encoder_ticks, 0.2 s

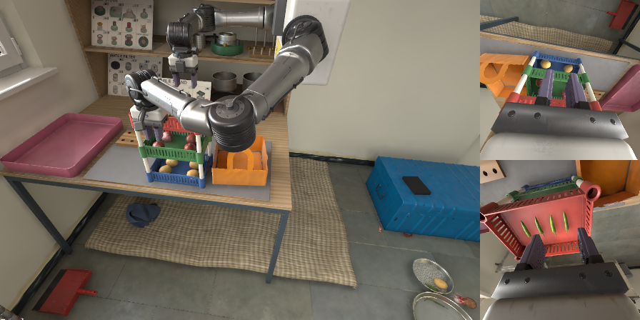R joints 87 3 -89 93 87 -90 5, 449 102 446, 0 1 -100, -99 10 0, 56. L joints 59 56 -64 101 74 -93 124, 514 345 363, 0 0 -100, 99 -11 0, 24. Torso joints 536. Base. Camera 230 1005 813, -1 -77 -63, -100 -2 4
3040,2086,1033,3106,3040,1019,2110,56,2725,2690,1319,3192,2889,992,3454,24,536,0,0,2048

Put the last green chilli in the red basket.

3040,2084,1035,3106,3043,1017,2111,56,2725,2690,1319,3192,2889,992,3454,24,536,0,0,2048
